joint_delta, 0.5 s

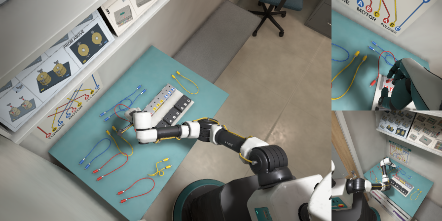R joints 17 41 94 14 -99 61, 437 -529 148, -8 12 -99, 40 -91 -14, 13, tips 17 27 107, 17 67 108, 6 43 74, -10 40 66, -22 39 59. Torso joints 445. Base. Camera 426 -96 1272, -13 -39 -91, -98 21 5

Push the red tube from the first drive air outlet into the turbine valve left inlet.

R485420411312504715501t500500500i500500500m500500500r500500500l500501501
